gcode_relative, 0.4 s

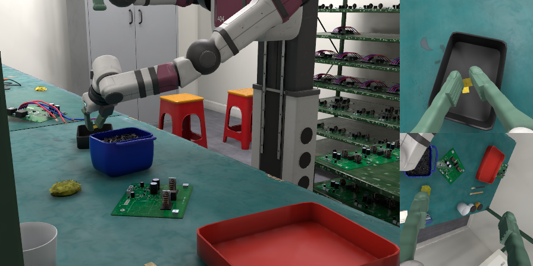R 523 67 411, 0 64 -77, 0 77 64, 100. L 487 -142 57, -5 -64 -76, -99 -6 12, 11. Camera 957 1054 367, -55 -79 -26, -82 57 0

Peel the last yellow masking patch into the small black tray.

T1 G91 G1 X0.0 Y0.1 Z0.0
T2 G91 G1 X0.4 Y-1.5 Z-0.9 A0.0 B0.0 C0.0 S8.1
